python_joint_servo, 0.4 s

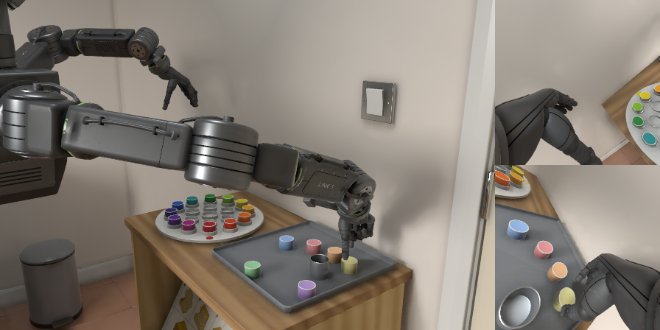R joints 82 57 -104 65 119 -38 -38, 614 -386 56, 0 1 -100, 86 51 0, 28, tips 12 11 105, 12 67 105, 5 36 62, -9 34 55, -18 33 50. L joints 129 54 -116 112 81 -67 59, 535 215 304, 0 0 -100, -100 0 0, 81, tips 13 10 103, 18 -89 104, 3 -90 105, -11 -90 102, -24 -88 86. Torso joints 743. Base. Camera -52 -960 481, 55 79 -27, 82 -58 -1
right.servo_j([1.439, 0.994, -1.813, 1.126, 2.071, -0.656, -0.659])
right.gripper.move(0.028)
right.move_thumb(0.012, 0.011, 0.105)
right.move_index(0.012, 0.067, 0.105)
right.move_middle(0.005, 0.036, 0.062)
right.move_ring(-0.009, 0.034, 0.055)
right.move_little(-0.018, 0.033, 0.050)
left.servo_j([2.248, 0.938, -2.025, 1.948, 1.421, -1.166, 1.036])
left.gripper.move(0.081)
left.move_thumb(0.013, 0.010, 0.103)
left.move_index(0.018, -0.089, 0.104)
left.move_middle(0.003, -0.090, 0.105)
left.move_ring(-0.011, -0.090, 0.102)
left.move_little(-0.024, -0.088, 0.086)
torso.move(0.743)
base.move(0.000, 0.000, 0.000)

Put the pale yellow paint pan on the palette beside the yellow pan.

right.servo_j([1.420, 0.994, -1.803, 1.106, 2.076, -0.649, -0.683])
right.move_index(0.012, 0.066, 0.105)
right.move_ring(-0.009, 0.034, 0.054)
right.move_little(-0.017, 0.033, 0.049)
